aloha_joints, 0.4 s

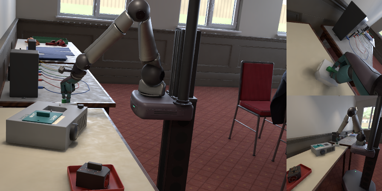R joints -47 31 -50 121 -26 22 87, 473 -55 69, 0 0 -100, 53 -85 0, 0, tips 15 37 124, 16 58 125, 7 44 66, -10 40 58, -21 40 53. Torso joints 596. Camera 473 1743 539, -20 -95 -23, -98 19 9
[-0.828, 0.540, -0.866, 2.115, -0.459, 0.382, 1.516, 0.00, 0.015, 0.037, 0.124, 0.016, 0.058, 0.125, 0.007, 0.044, 0.066, -0.010, 0.040, 0.058, -0.021, 0.040, 0.053, 0.596]

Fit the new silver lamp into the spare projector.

[-0.931, 0.357, -0.947, 2.070, -0.510, 0.582, 1.465, 0.00, 0.017, 0.049, 0.120, 0.018, 0.046, 0.121, 0.007, 0.045, 0.063, -0.011, 0.042, 0.056, -0.021, 0.041, 0.051, 0.596]
